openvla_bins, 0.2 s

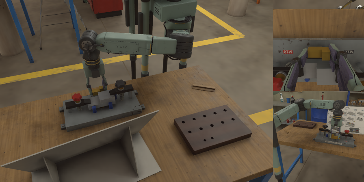R -178 -7 1035, 3 76 65, 95 -22 22, 51. Base. Camera 731, -2 -76 -65

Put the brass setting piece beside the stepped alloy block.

128 132 131 128 128 128 83 128 128 128
